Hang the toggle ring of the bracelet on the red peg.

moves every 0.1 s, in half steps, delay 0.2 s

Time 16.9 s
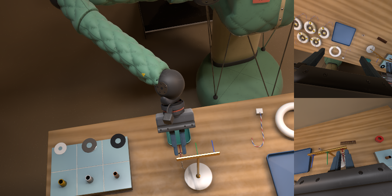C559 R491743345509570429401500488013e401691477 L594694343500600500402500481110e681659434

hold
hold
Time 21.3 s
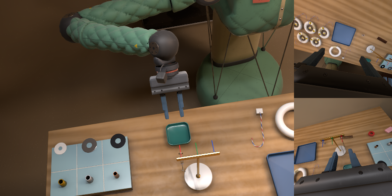C559 R488728369508570429401500488034e393739480 L594694343500600500402500481110e681659434

hold
hold
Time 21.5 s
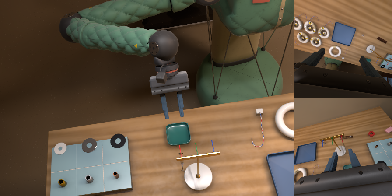C559 R488728369508570429401500488034e393739480 L594694343500600500402500481110e681659434

hold
hold
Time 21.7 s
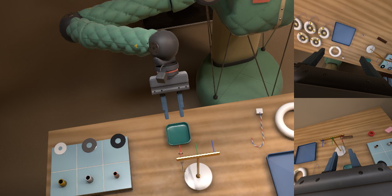C559 R488728369508570429401500488034e393739480 L594694343500600500402500481110e681659434

hold
hold
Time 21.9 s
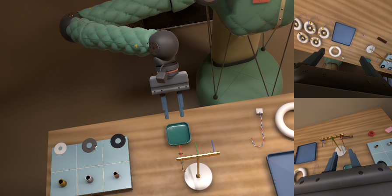C559 R488728369508570429401500488034e393739480 L594694343500600500402500481110e681659434

done
